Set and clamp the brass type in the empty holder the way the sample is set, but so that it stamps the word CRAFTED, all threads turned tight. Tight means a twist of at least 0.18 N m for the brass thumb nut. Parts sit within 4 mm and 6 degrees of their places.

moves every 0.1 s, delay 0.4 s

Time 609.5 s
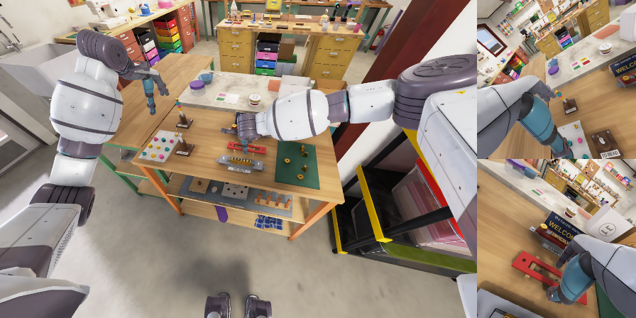C553 R514658391500600500525500597032t521522653i522594654m508554593e601551324 L418601404501600500493500400119t521513652i530370654m506370654e380615293

Rt500504500i500497500
R500501500t500506500i500496500
Ri500496500
R499501500t500505500i500496500
Rt500499500i500496500
R500500500i500496500
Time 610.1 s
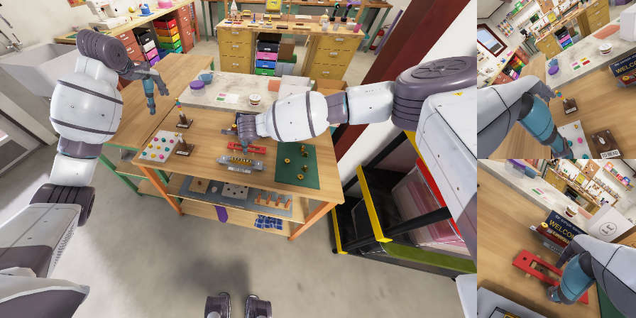C553 R514659391500600500525500597030t521524653i522593654m508554593e601552324 L418601404501600500493500400119t521513652i530370654m506370654e380615294

R500499500t501506499i501495499m500500499
R500497500t501514498i501490498m500500496
R500491500t501519496i502485497
R500483499m500500496
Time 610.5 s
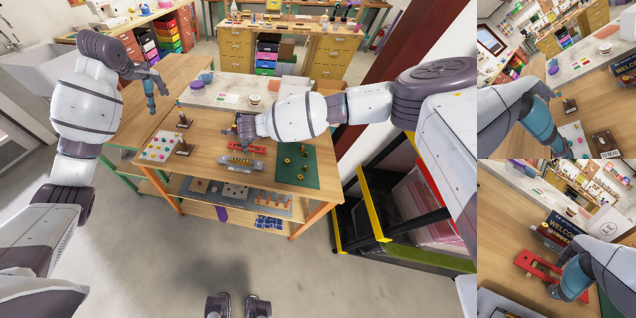C553 R514660391500600500525500597024t521527653i522590655m508554593e601552324 L418601404501600500493500400119t521513652i530370654m506370654e380615294

R497478490t501517496i502483496m500500496
R493477479m500500496
R489483467i503482496m500500496
R487492459e499494501
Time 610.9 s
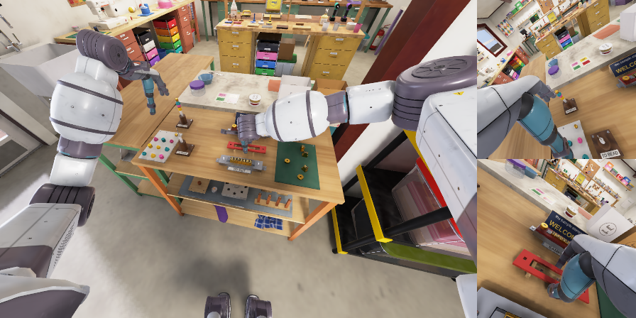C553 R514658391500600500525500597022t521529653i522588654m508555589e601551324 L418601404501600500493500400119t521513652i530370654m506370654e380615293

R487500460m500500496e496499502
R489502468e495502502
R492504478m500500497e495503502
R495507485m500501497
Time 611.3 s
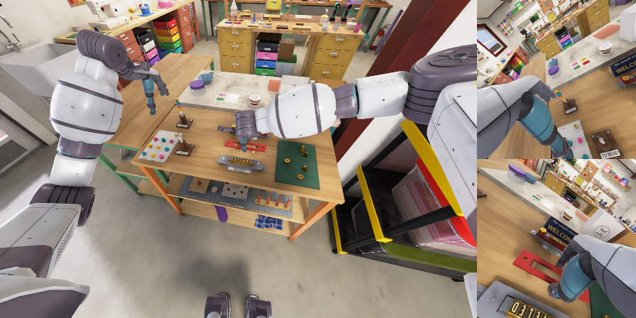C553 R511649383500600500525500597021t521530653i522588654m508555585e603546323 L418601404501600500493500400119t521513652i530370654m506370654e379615294

R498505493
hold
hold
hold
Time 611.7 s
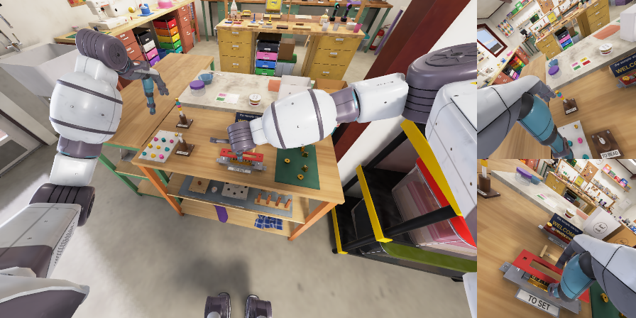C553 R507650369500600501525499597021t521530653i523588654m509555581e602546324 L418601404501600500493500400119t521513652i530370654m506370654e380615294

R500500499500501501500
R500502498
R500504497501501501500
R500504498
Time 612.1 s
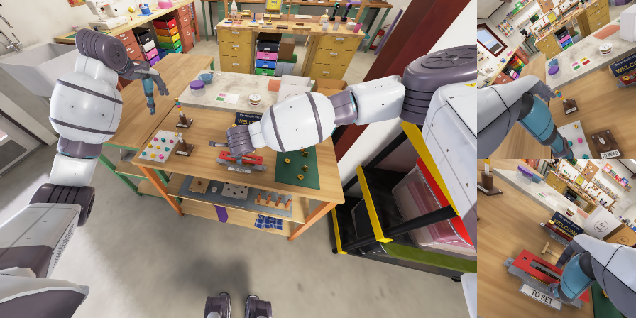C553 R506651367500600500525500597022t521530653i523588654m509556578e601547324 L418601404501600500493500400119t521513652i530370654m506370654e379615293

R500504500
R500504501
R500505500
R500505500
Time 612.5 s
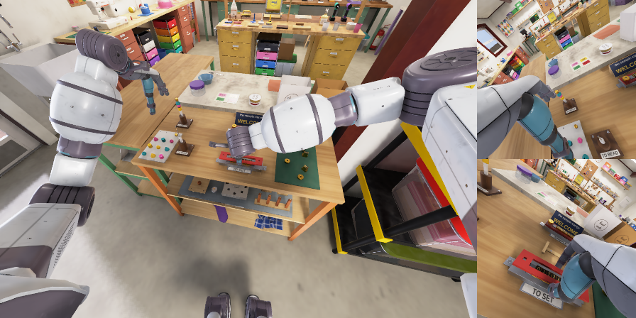C553 R506652366499600500526500596022t521530653i523588654m509556578e602548324 L418601404501600500493500400119t521513652i530370654m506370654e379615293

R500505500
R500504500
R500504499
R499504500
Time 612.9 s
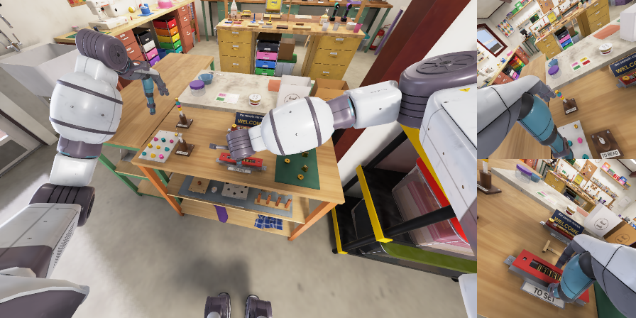C553 R506654366499600501527499596022t521530653i523588654m509556578e602549324 L418601404501600500493500400119t521513652i530370654m506370654e380615293

R499503500
R500501500
hold
hold
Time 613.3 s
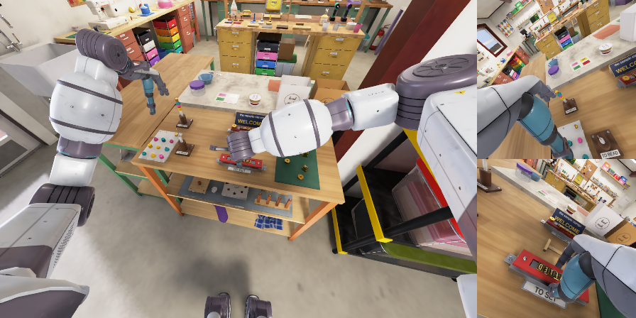C553 R506656366499600501527499596022t521530653i523588654m509556578e601551324 L418601404501600500493500400119t521513652i530370654m506370654e379615293

R500502500t501508499i501491499
Rt500499500i500499500
Ri500501500
R500501500
Rt500500499i500501500
R500500500t500499500i500501500
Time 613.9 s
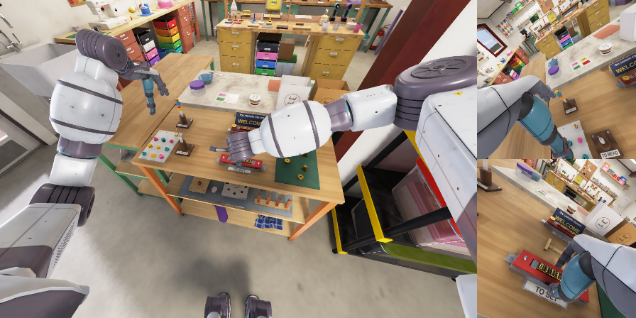C553 R506657367499600501527499596022t521529653i523588654m509556578e601551324 L418601404501600500493500400119t521513652i530370654m506370654e380615294

R500499500t500495500i499505500m500500501
Rt500494500i499506500m500499507
R500497500t500496500i499505500m500498509
R500494500i500501500m500498509
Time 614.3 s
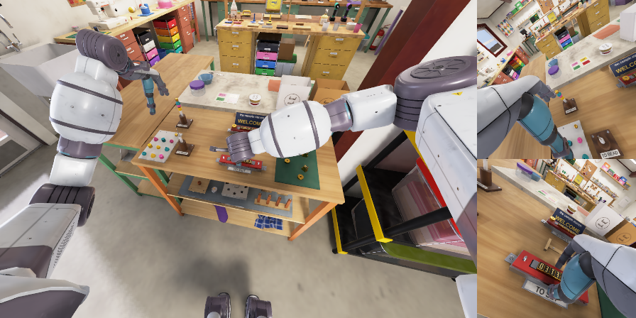C553 R506657366499600501527499596025t521527653i522590654m509556578e601551324 L418601404501600500493500400119t521513652i530370654m506370654e379615293

R501488500i500499500m500500507
R503483500m500501505
R507481501i500499500
R511484501m500500502
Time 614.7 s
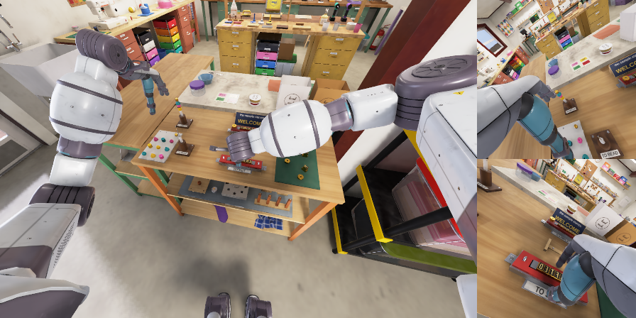C553 R506656366499600501527499596032t521522653i521596654m509554586e601551324 L418601404501600500493500400119t521513652i530370654m506370654e379615293

R509492500m500500501
hold
R500500500
hold
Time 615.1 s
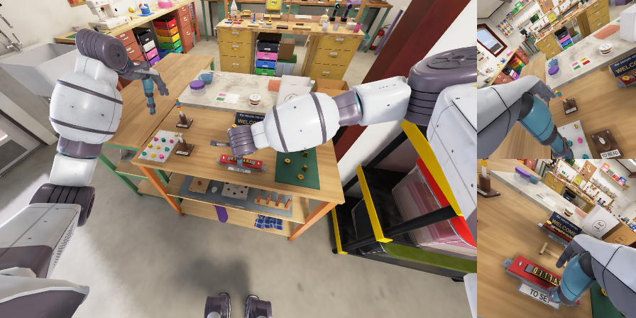C553 R508649367499600501527499596032t521522653i522595655m509554592e604547323 L418601404501600500493500400119t521513652i530370654m506370654e380615294

hold
hold
Rt501499500i500501500m500500501
Rt500492502i501510502m499502514
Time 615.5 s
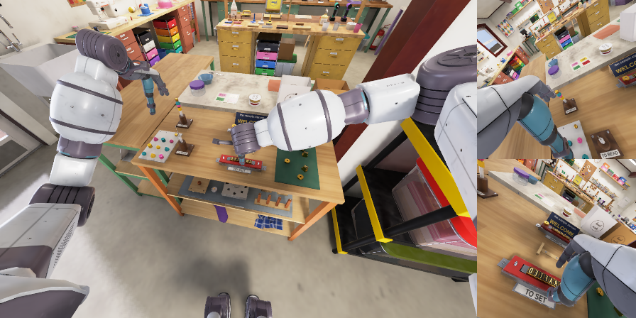C553 R509648366499600501527499596032t521522653i522595655m509554593e606545322 L418601404501600500493500400119t521513652i530370654m506370654e379615293

Rt500479502i504522502m498512538
Rt501474500i509528499m498547555
Rt501475497i508521497m500571544
Rt500484497i508513498m503561521
Rt500491498m503529502
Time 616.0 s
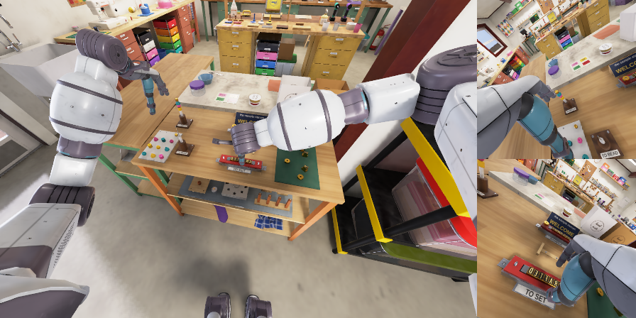C553 R509648366499600501527499596048t521512655i523607657m508556611e606545322 L418601404501600500493500400119t521513652i530370654m506370654e379615293

Rm502511499
Rm500504500
hold
R502496500t500503501i500493501m500493500
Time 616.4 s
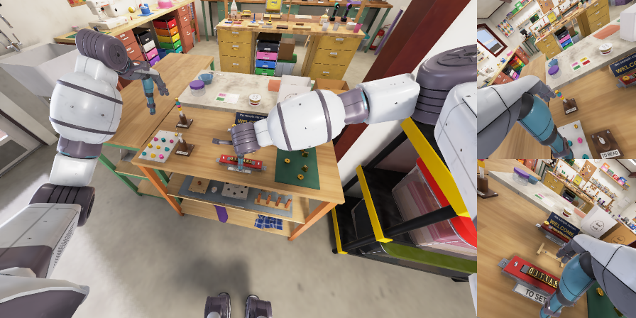C553 R509648366499600501527499596118t521488652i532628654m508625655e606545322 L418601404501600500493500400119t521513652i530370654m506370654e380615293

R507490501t500506501i500490501m500489500
R519488501500502500500t500509501i500489500m500488500
R535494501500504500500t500511500i500490500m500490500e527491485
R551500502499505500500t500511500i500490500m500490500e537492478
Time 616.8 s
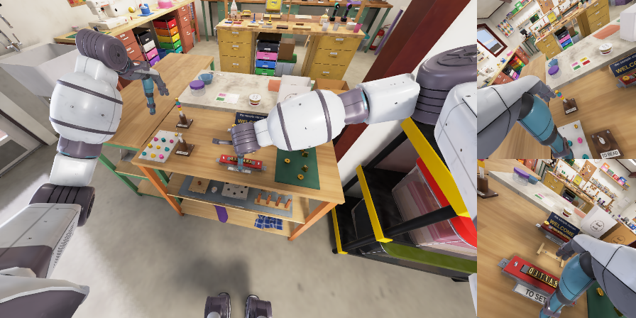C553 R510647366499600501527499596119t522487652i534627654m509628655e606545322 L418601404501600500493500400119t521513652i530370654m506370654e380615293

R561500503499505500500t500511500i500490500m500490500
R566500503499506499500t500510500i500489500m500489500
R567500503500506499500t500511500i500489500m500489500
R560502503500505500500t500511500i500495500m500489500e538496467
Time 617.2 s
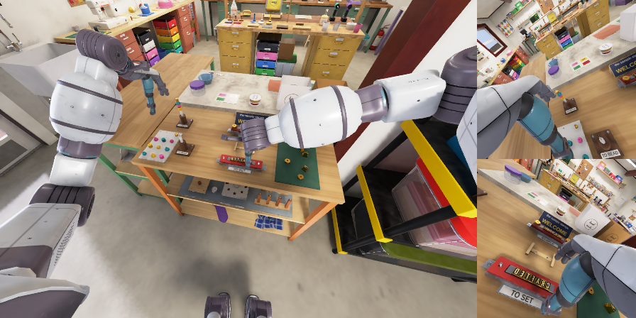C553 R524644367499600501531500595093t522500653i534612655m509614654e617541316 L418601404501600500493500400119t521513652i530370654m506370654e380615293

R551505502500504499500t500510500i500495500m500495500
R537508502500504499500t500504500i500496500m500497500
R523511501t500503500
R511511501t500501500i500499500m500498500
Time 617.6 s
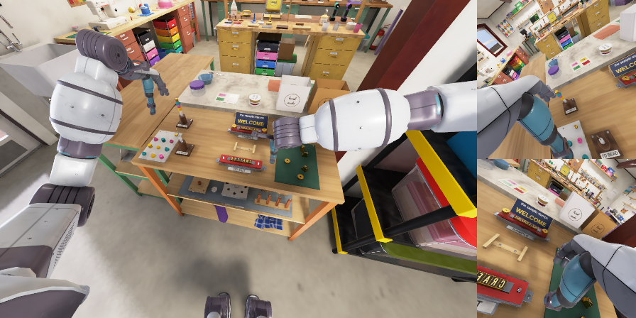C553 R548644368499600500538500593069t522511653i534600655m509601654e632541305 L418601404501600500493500400119t521513652i530370654m506370654e379615293

R504506500t500506499i500497499m500495499
Rt500501500i500499500m500499500
R500499500m500501500
Ri500501501
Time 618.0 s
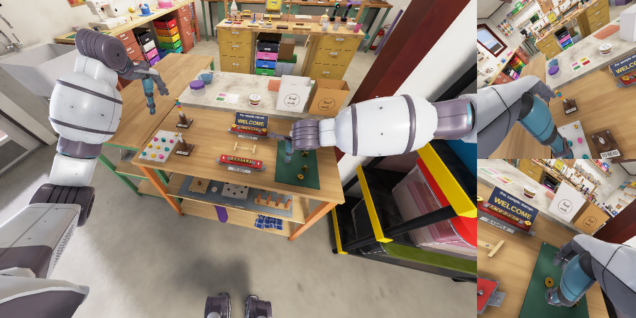C553 R562648368500600500542500591058t522518653i534596655m509597655e641541295 L418601404501600500493500400119t521513652i530370654m506370654e379614294

R500502500t500503500i500497500m500496500
R500506500t500507500i500493500m500492500
R500510499t500510500i500490500m500489500
R500512499t500510500i500495500m500495500
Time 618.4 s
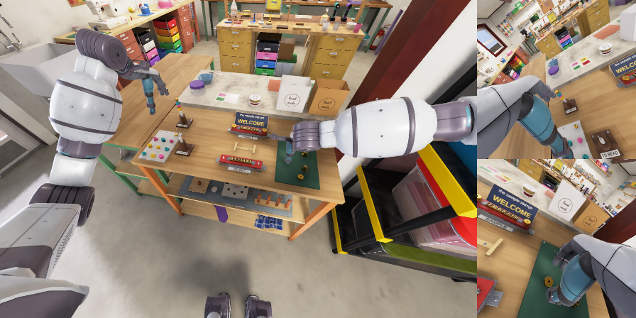C553 R563649368500600500542500591055t522520653i534595655m509595654e642542295 L418601404501600500493500400119t521513652i530370654m506370654e380614294

R500514500t500503500i500495500m500496500
R500515500t500503500i500497500
R500513500t500500499i500498500
R500510499t500507499i500496499m500496499
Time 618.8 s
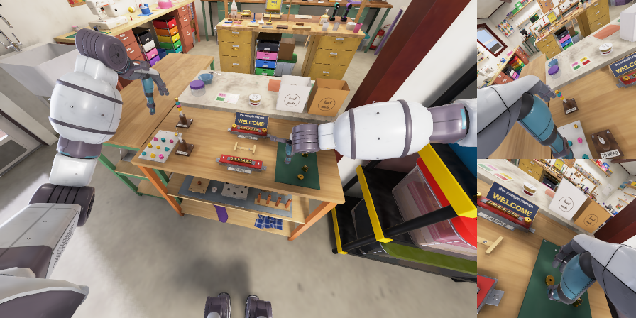C553 R563651368500600500542500591039t522528653i534587655m509586654e641543295 L418601404501600500493500400119t521513652i530370654m506370654e379614293

R500507500t499501500i500499500m500499500
R500503500t500503500i500498500m500499500e496499503
Rt500498501i500501501m500502501
Ri500501500
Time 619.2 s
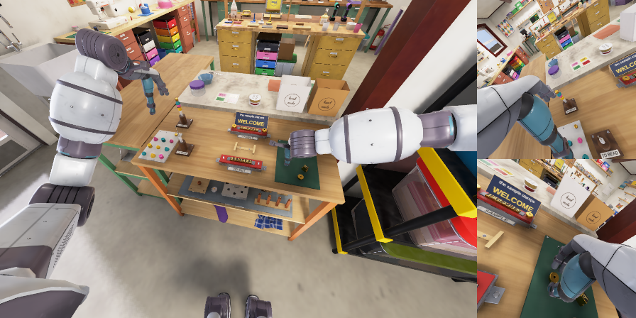C553 R563657368500600500542500591032t522531653i534584655m509584654e640546296 L418601404501600500493500400119t521513652i530370654m506370654e379614293

R500501499499500500500m500501500
R500500500
hold
Rt500504500i500496500m500496500
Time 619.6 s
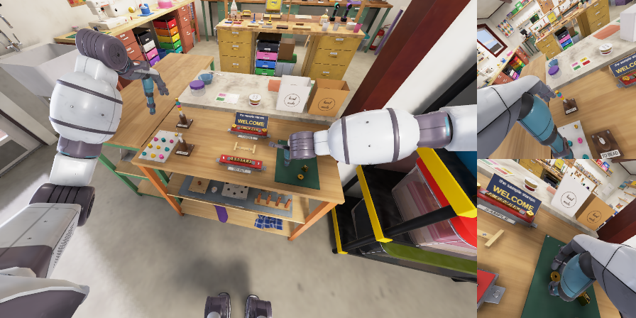C553 R563659368500600500542500591029t522533653i534583655m509583655e640547297 L418601404501600500493500400119t521513652i530370654m506370654e380615294

R500501500t500506500i500495500m500495500
Ri500495500m500495500
R500501500t500505500i500495500m500495500
Rt500505500i500495500m500495500
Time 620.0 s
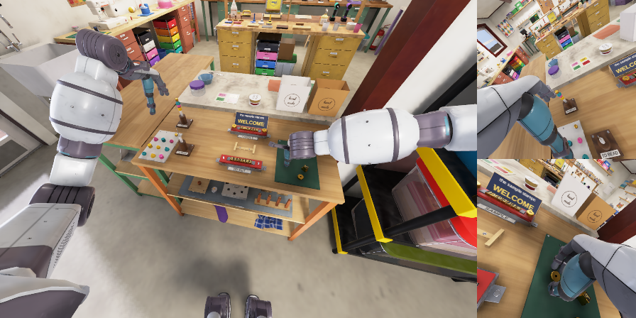C553 R563659368500600500542500591029t522533653i534583655m509583654e640547297 L418601404501600500493500400119t521513652i530370654m506370654e379615293

Rt500500499i500495500m500495500
R500495500t500503499i500499499m500499499
R500487500t501509497i499498498m500498498
R496478500500501500500t501514497i499497499m500497498
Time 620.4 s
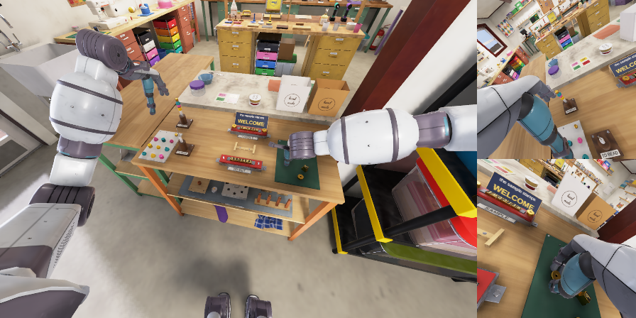C553 R563659368500600500542500591019t522538654i534577655m509577655e640547297 L418601404501600500493500400119t521513652i530370654m506370654e380615293

R489474498i499495499m500496498
R475476495500502500500m500495498
R460485494500504500500t500510497i499493498e475495524
R451495492500505500500e464500533
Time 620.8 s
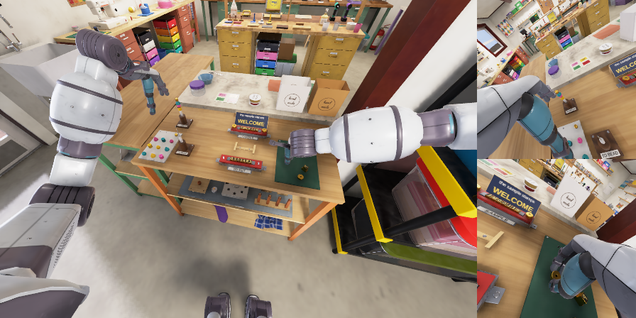C553 R563655368500600500542500591017t522539653i534576654m509576654e640545296 L418601404501600500493500400119t521513652i530370654m506370654e379615293

R447499492500504499500
R452501492499504499500
R460500493500504500500
R470502494
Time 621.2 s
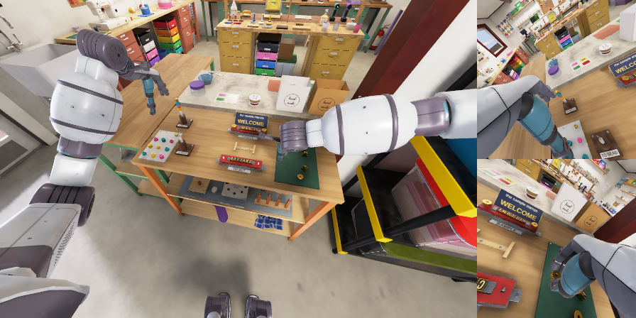C553 R550647366500600500546500589016t522540653i534576655m509577654e635542302 L418601404501600500493500400119t521513652i530370654m506370654e379615294

R480506495500501500500
R488505498499501500500
hold
hold
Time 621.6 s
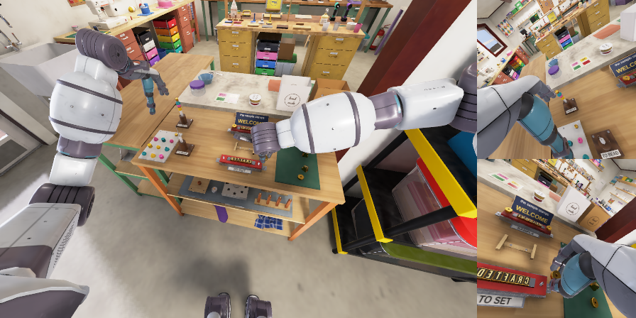C553 R531647363500600500551500586016t522540653i534576655m509577654e620544314 L418601404501600500493500400119t521513652i530370654m506370654e380614293

hold
hold
R499501500
R498503499
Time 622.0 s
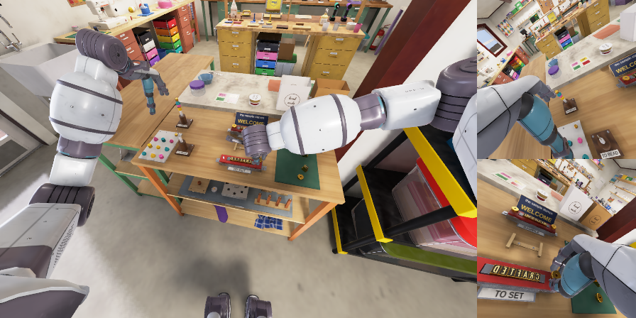C553 R527649362500600499552501585016t522540653i534576655m509577654e614547317 L418601404501600500493500400119t521513652i530370654m506370654e380614293

R498504498
R500504499
R501504500
R501504501
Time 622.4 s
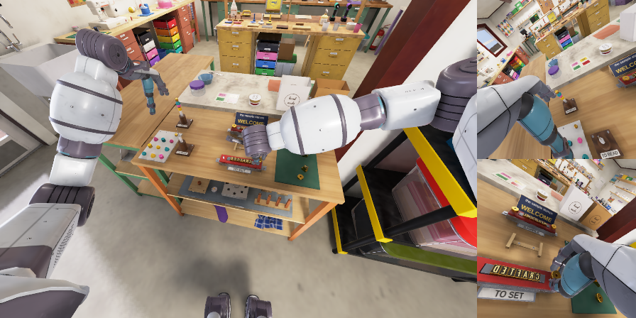C553 R526649362500600499552501585016t522540653i534576655m509577654e614547318 L418601404501600500493500400119t521513652i530370654m506370654e379615294

R500503500
R499503500
R499503500
R500503500
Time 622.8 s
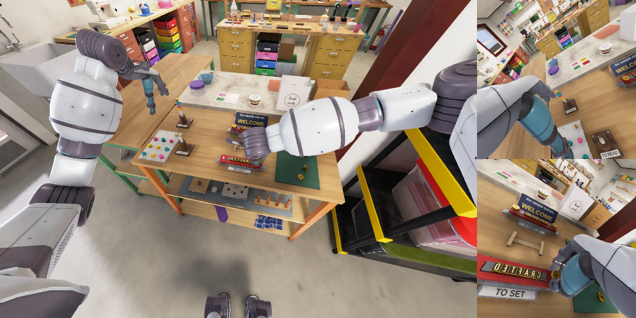C553 R526651361500600499552501585016t522540653i534576655m509577654e614548318 L418601404501600500493500400119t521513652i530370654m506370654e379615293

hold
R500501500
Rt502511497i499495498
hold
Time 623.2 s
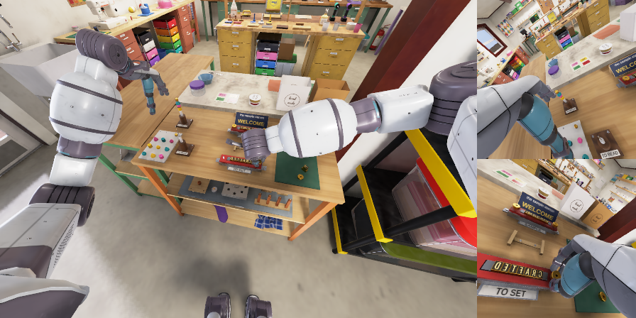C553 R526652361500600499552501585016t521540653i534576655m509577654e613549318 L418601404501600500493500400119t521513652i530370654m506370654e380615293

hold
R501500501t501506498i499497499m500497499
R503499503501500500500t500501500i500499500m500499500
R504500506t499500500i500501500m500501500
R504501509t500501500
R497501514t500502499i500502500m500502500
R488501516t501504499i500502500m500502500
R483501502t502504498i500504500m500505500e484500509
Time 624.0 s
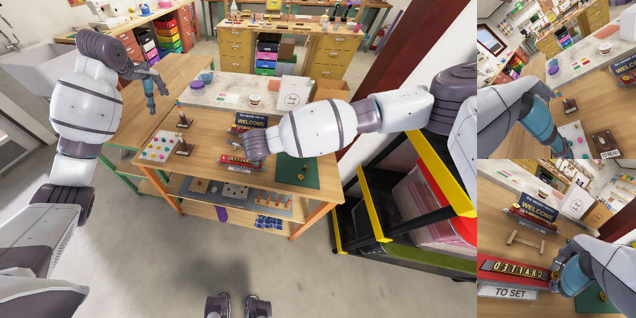C553 R527652362500600500552500585017t522538653i534576654m509576654e614549318 L418601404501600500493500400119t521513652i530370654m506370654e380615294

R486501482t501502498i500506500m500505500
R508500471t500498500
R531501473t500497501m500501500
R535502493m499493499
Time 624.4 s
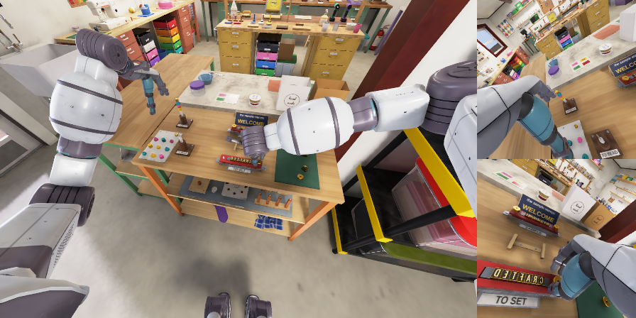C553 R525652366500600500552500585026t520531654i534577654m509578654e611549320 L418601404501600500493500400119t521513652i530370654m506370654e379615294

R524502515m499497499
R494499529m500499500
R468498526
R462499503e470502517
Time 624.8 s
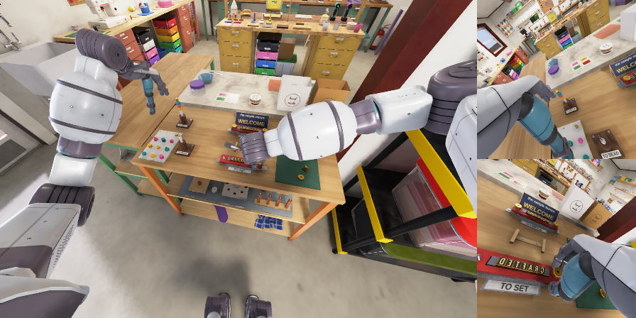C553 R527652358500600501552499586034t521533653i535589655m510586655e615549317 L418601404501600500493500400119t521513652i530370654m506370654e380614293

R475499482t508508499e481501510
R506501469
R532502473t500501500
R538503495m498489497
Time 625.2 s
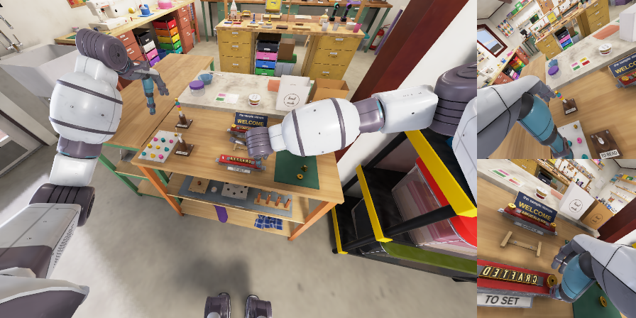C553 R525652366500600500552500586036t518527654i534584654m509583655e610549320 L418601404500600500493500400119t521513652i530370654m506370654e379614294

R527503518
R495499531i499496500m500499500
R468498527m500501500
R461498503
